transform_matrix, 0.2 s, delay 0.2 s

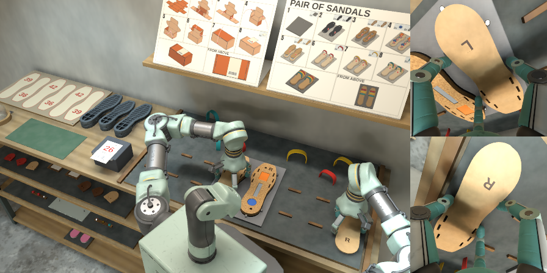R 539 -158 27, 0 0 -100, -38 92 0, 79, tips 0 -58 146, 35 25 146, -33 24 146. L 416 232 48, 2 0 -100, -27 96 -1, 111, tips 0 63 147, 55 -32 146, -55 -32 146. Base. Camera -313 -360 1076, 53 54 -65, 70 -72 -2
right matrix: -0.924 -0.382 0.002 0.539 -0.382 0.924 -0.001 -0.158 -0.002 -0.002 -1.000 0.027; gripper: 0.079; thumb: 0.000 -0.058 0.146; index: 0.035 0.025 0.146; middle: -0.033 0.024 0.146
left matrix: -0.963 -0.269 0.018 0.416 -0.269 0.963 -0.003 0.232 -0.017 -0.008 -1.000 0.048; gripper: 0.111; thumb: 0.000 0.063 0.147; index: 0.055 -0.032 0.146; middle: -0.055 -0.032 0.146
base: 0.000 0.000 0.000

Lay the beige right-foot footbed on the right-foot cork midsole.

right gripper: 0.064; thumb: 0.000 -0.046 0.146; index: 0.030 0.017 0.144; middle: -0.030 0.017 0.144
left matrix: -0.963 -0.269 0.019 0.416 -0.269 0.963 -0.003 0.232 -0.017 -0.008 -1.000 0.074; thumb: 0.000 0.063 0.146; index: 0.055 -0.031 0.146; middle: -0.055 -0.032 0.147
